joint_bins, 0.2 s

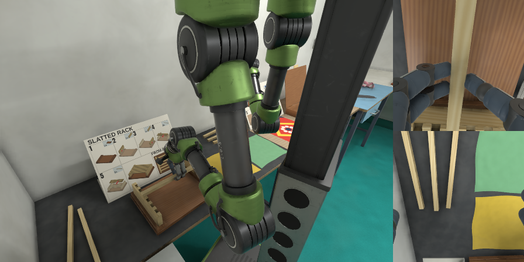R joints 47 0 131 23 -96 153, 370 -464 276, 0 -1 -100, -98 18 0, 126, tips 0 -75 146, 12 74 147, -12 74 147. L joints -26 -28 130 -9 -63 -167, 332 119 141, 0 -1 -100, 97 -24 0, 11, tips 0 14 145, 12 -14 147, -12 -15 146. Torso joints 716. Base. Camera -137 574 734, 53 -68 -51, -80 -61 -2

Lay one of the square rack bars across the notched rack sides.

125 127 130 125 128 130 255 128 128 128 128 128 128 128 128 128 133 127 128 133 130 123 0 128 128 128 128 128 128 128 128 128 128 128 126 128
